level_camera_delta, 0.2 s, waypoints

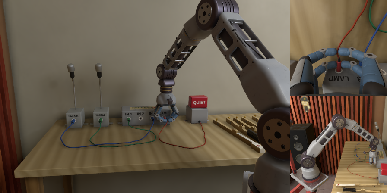R 103 365 1057, 1 100 -1, -99 0 -17, 3, tips 19 -11 129, 18 8 128, -18 13 129, -18 -12 129. Base. Camera 396, 0 22 98, 100 0 0

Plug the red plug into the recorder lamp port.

R500500499500500500525t500489503i500515502m500510502r500489502
